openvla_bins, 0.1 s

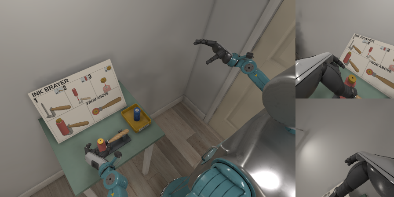R 247 -210 876, -94 21 -28, -31 -87 39, 96, tips 15 -12 123, 21 106 124, 4 106 125. L -220 213 879, -1 -36 93, 100 6 3, 47, tips 15 -4 124, 15 -89 125, 6 -44 74. Base. Camera 976, 6 -60 -80

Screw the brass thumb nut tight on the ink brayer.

128 128 128 128 128 128 255 128 128 128 128 128 128 128 128 128 128 129 115 116 127 126 126 128 128 128 128 128 128 128 128 128 128 128 128
